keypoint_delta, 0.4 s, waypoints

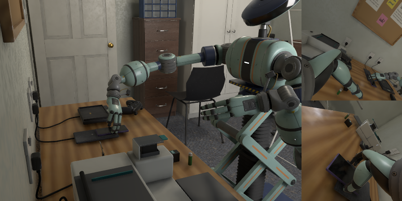R -178 518 1179, -29 95 -14, 37 -2 -93, 75, tips 15 2 124, 24 92 125, 6 92 125, -10 41 65. L 219 312 886, -60 39 70, 77 5 63, 96, tips 15 12 123, 21 -106 124, 4 -106 125, -13 -107 122. Camera 552, 0 31 95, 100 0 0

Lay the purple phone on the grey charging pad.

R514492505500500492493499506t500505500i500495500m500495500r500499500 L500500500500500500500500500
